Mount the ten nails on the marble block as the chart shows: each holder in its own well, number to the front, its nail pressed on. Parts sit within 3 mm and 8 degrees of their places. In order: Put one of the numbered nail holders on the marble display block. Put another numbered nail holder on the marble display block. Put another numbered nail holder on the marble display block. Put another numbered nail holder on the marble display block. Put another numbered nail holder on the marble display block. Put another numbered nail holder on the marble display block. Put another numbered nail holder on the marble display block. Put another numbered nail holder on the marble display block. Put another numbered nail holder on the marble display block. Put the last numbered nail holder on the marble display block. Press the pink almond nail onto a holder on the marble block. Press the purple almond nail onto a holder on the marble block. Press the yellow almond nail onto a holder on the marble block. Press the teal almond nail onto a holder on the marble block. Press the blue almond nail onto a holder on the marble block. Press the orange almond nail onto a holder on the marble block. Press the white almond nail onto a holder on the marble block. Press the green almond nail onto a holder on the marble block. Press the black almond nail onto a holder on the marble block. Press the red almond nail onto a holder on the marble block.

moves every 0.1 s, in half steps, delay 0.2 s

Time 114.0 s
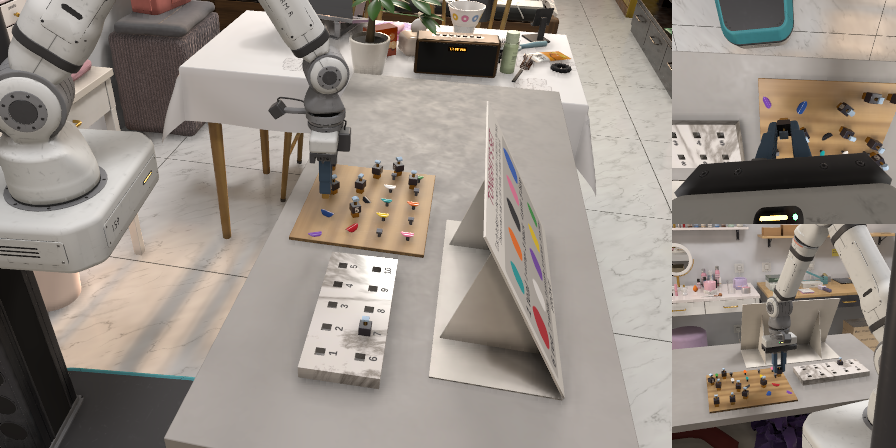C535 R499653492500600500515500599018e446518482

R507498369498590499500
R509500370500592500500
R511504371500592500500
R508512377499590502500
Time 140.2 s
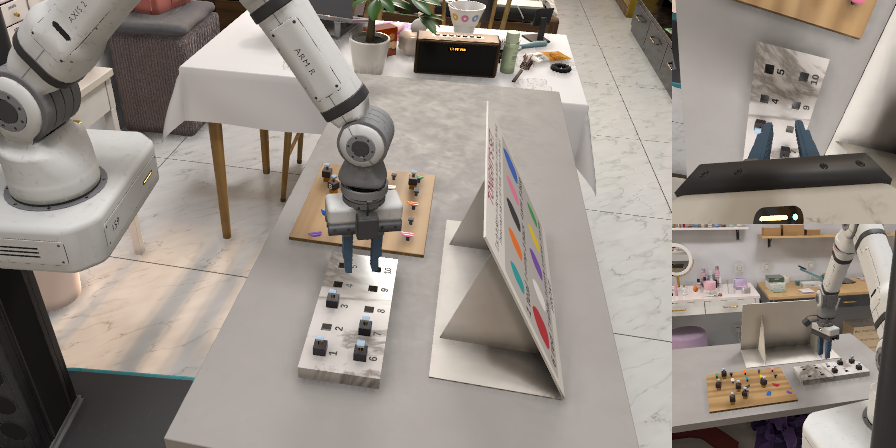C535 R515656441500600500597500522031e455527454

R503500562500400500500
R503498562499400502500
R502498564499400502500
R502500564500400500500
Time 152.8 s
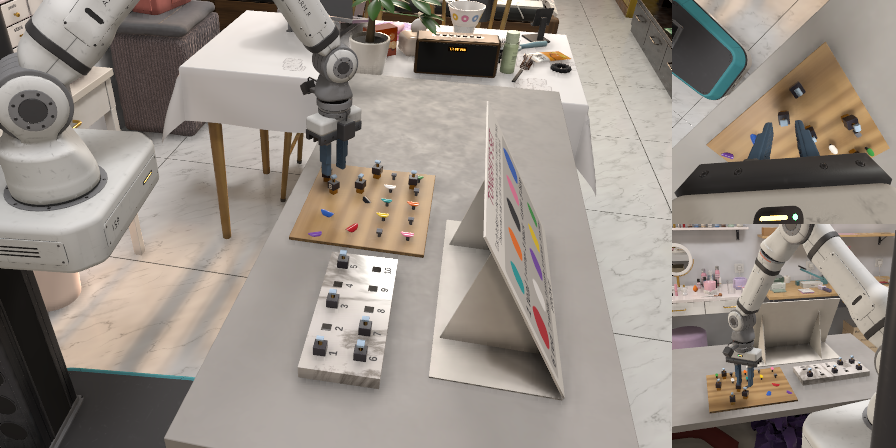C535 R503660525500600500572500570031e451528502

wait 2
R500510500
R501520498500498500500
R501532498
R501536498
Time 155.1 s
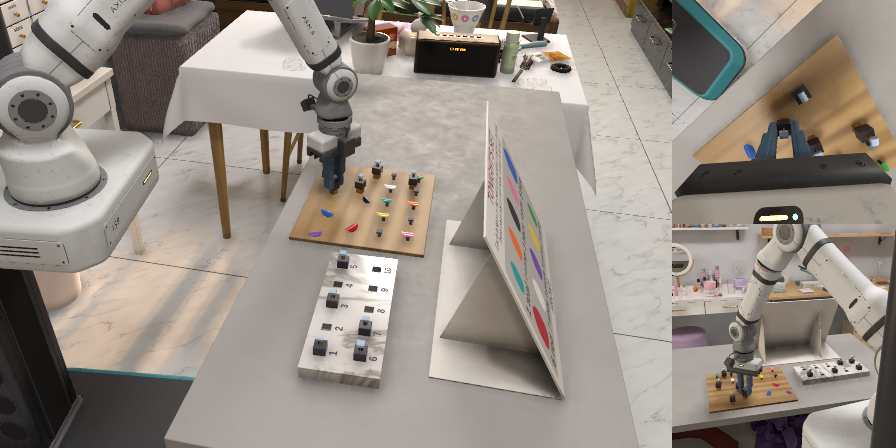C535 R503669525500600500571500571018e455533503

hold
R500490500
R501474498500498500500
R502444483500494500500
R506422461500486500500
R513428421500462500500
R517450386500436500500
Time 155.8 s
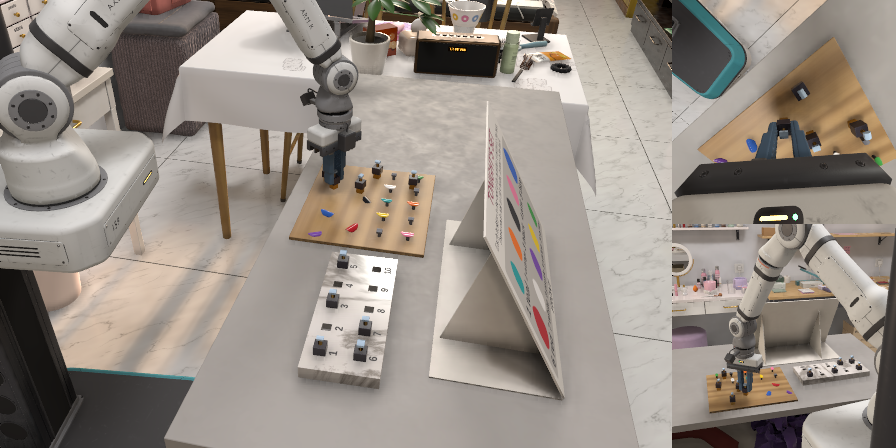C535 R503664524500600500570500572018e453530502

R522478363500418500500
R523490357498410499500
R523498357498406499500
R523500357498406499500
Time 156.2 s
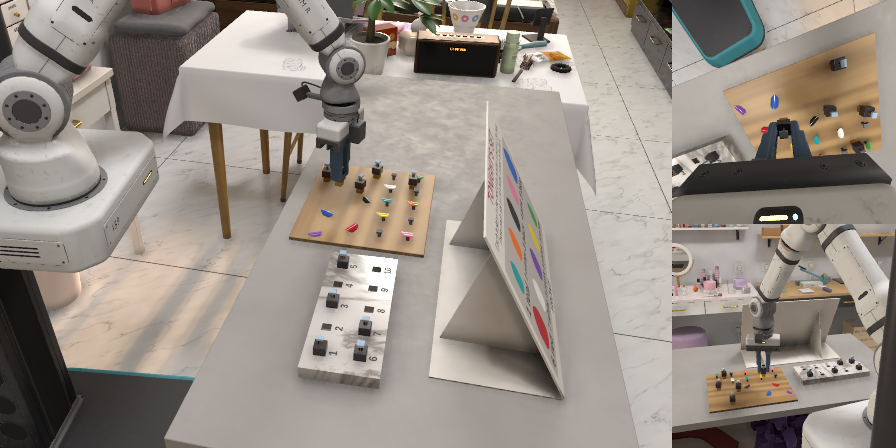C535 R507653503500600501537499593018e449522488

R523502355498406499500
R523502357498406499500
R523500357498406499500
R523502357498406499500
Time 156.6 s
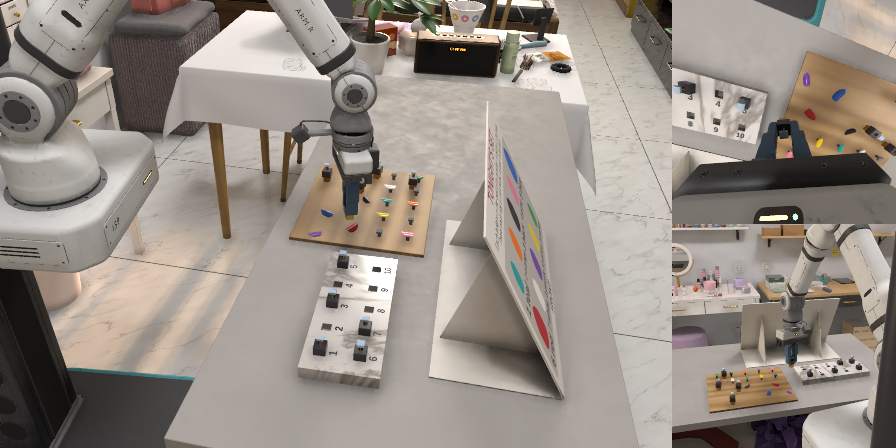C535 R511653474500600501472499596018e452522472

R522512363496406498500
R520522376496410498500
R515536407497422501500
R510544440497438501500
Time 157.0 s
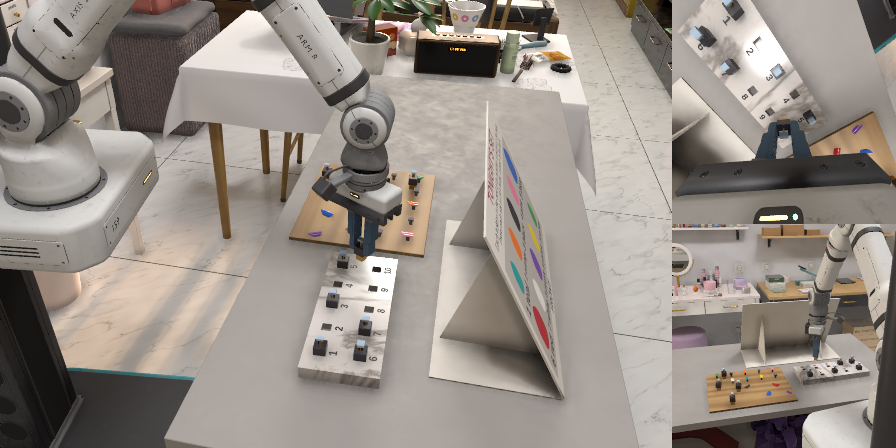C535 R516653445500600501419499558018e454526457

R505538473498462499500
R502522492
R500510500500496500500
hold
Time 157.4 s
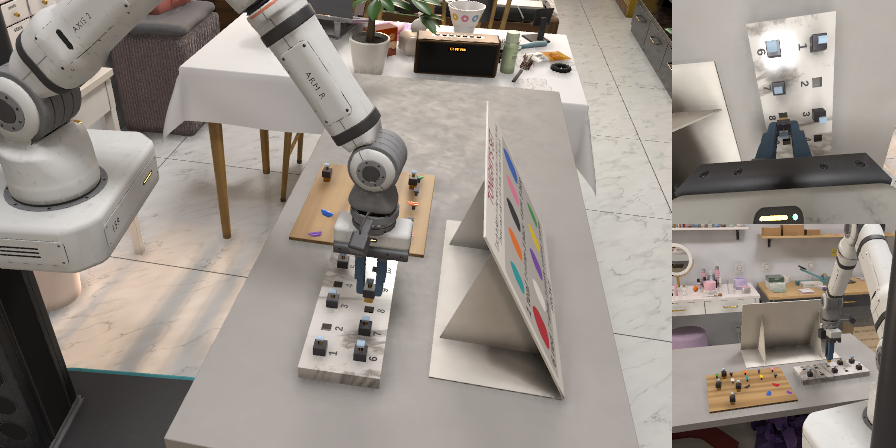C535 R518661431500600500402500517018e459533449

R502502501500500500500
hold
hold
hold
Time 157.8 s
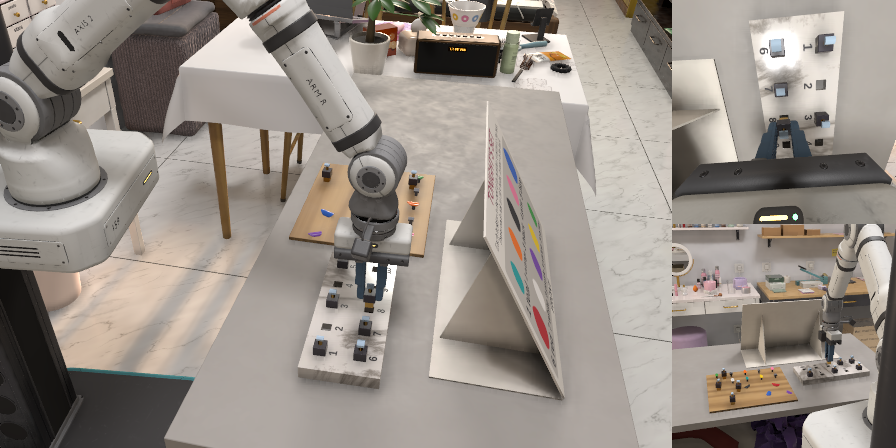C535 R518663431500600500401500516018e459534449

R499504502
R499510502500502500500
R500516500
R500520500
R500520500
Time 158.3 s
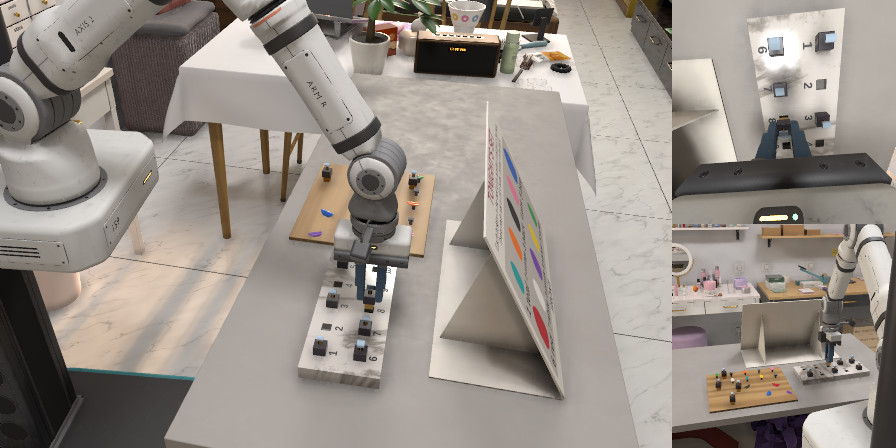C535 R518664431500600500401500517018e460534449

R500516500
R500508500
hold
hold
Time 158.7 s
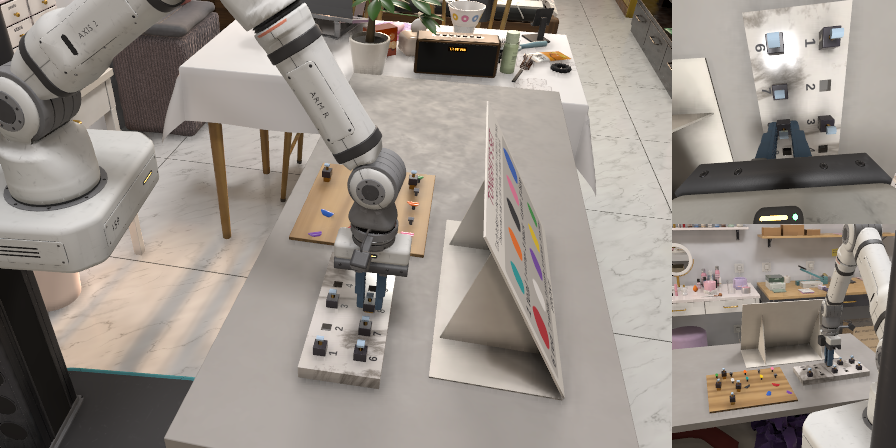C535 R518668431500600500401500517018e462537448

R498500499500500500513
hold
R500500500
hold
hold
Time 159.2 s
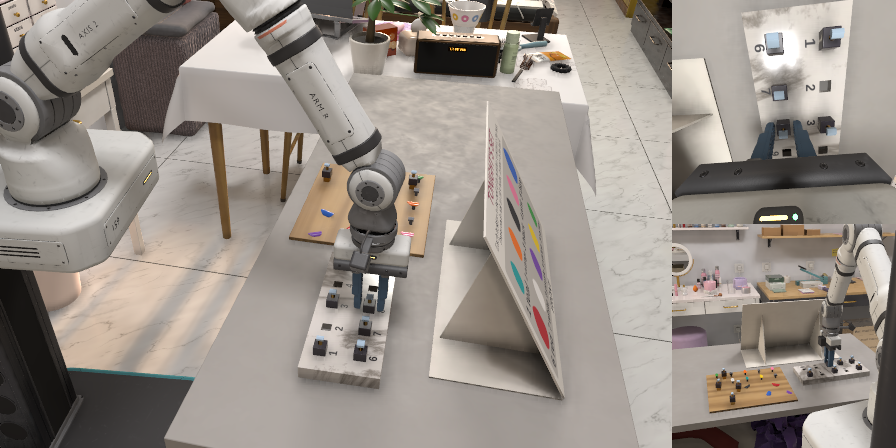C535 R518668431500600500401500517030e462537448

hold
R500490500
R500478504
R503454526500498500500
R506440555500492500500
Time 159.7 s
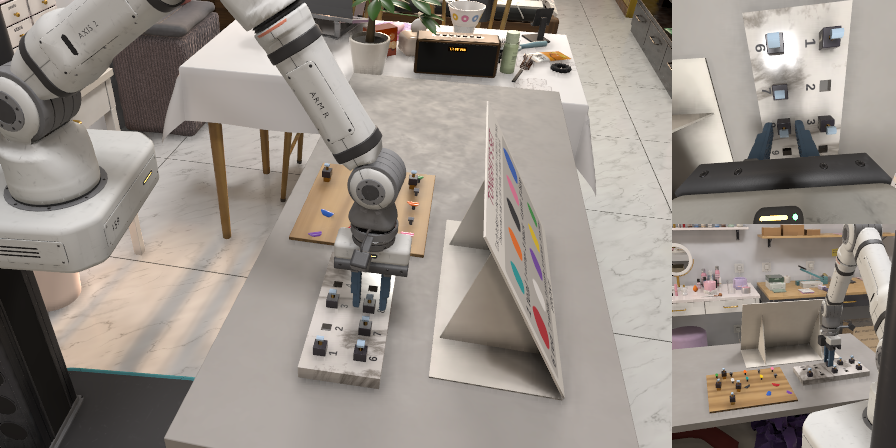C535 R518667431500600500401500517031e462536448

R512448591500480500500
R515468617500468500500
R519486632500460500500
R518494634500456500500
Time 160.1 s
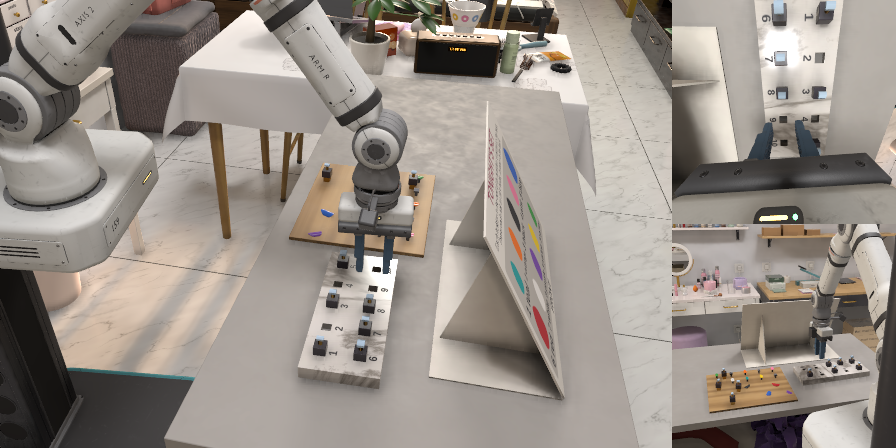C535 R520657444500600500400500507031e458530455

R518498634500454500500
R518500634502454501500
R518500634502454501500
R518500634502454501500
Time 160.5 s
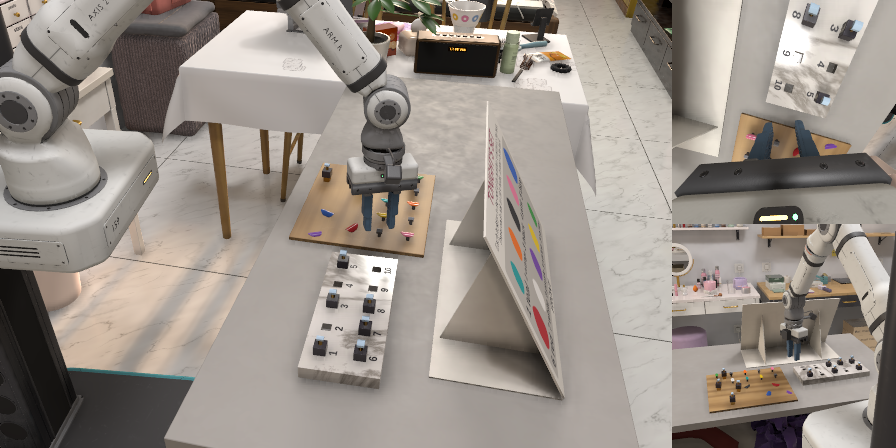C535 R524656472500600499403500476031e459529470

R518500634501454498500
R518500634501454498500
R516500633500454500500
R517500632502454501500
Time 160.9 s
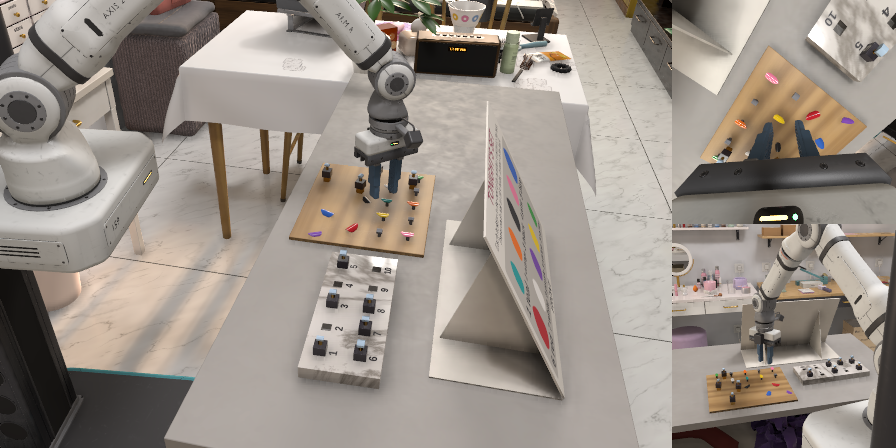C535 R527656500500600499416500446031e461532485

R518504630502454501500
R516506620503456499500
R514514597501462498500
R510518570501470498500
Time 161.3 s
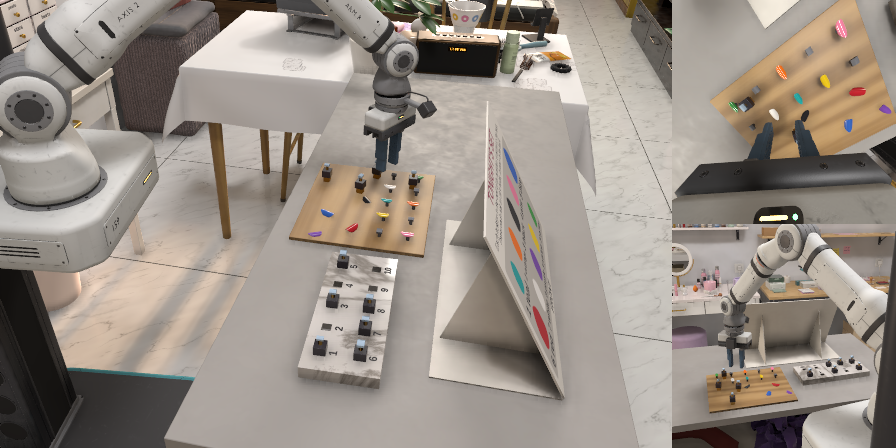C535 R531656527500600500438499421031e462539499

R505518538500482500500
R502514514
R500508500
R501504498
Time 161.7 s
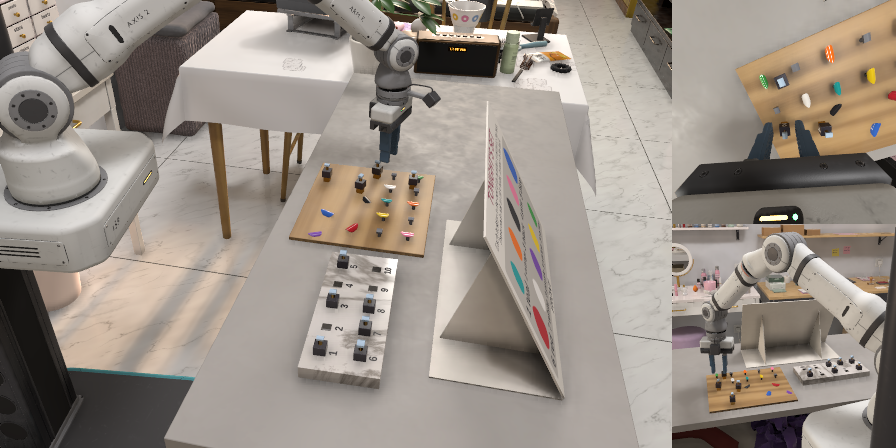C535 R532659539500600499454499411031e464546508

hold
R500500500
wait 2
R488500505
R476500512
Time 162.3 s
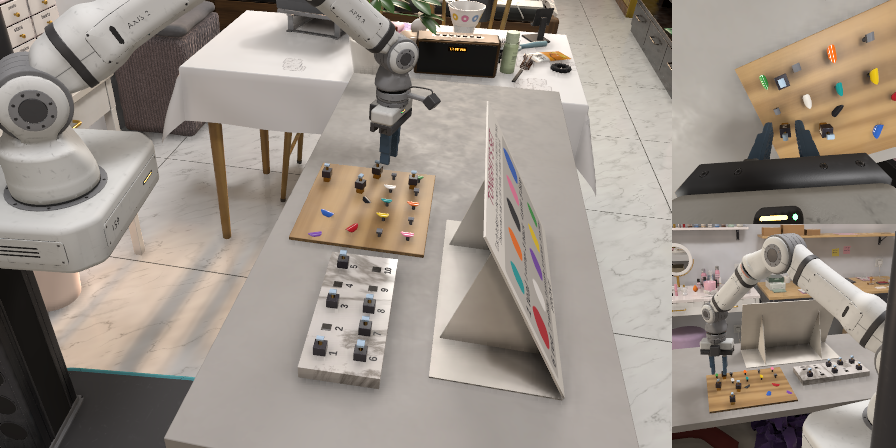C535 R533661539500600500454500411031e464547508

R470502514
R476506512500498500500
R485514508
R494522504
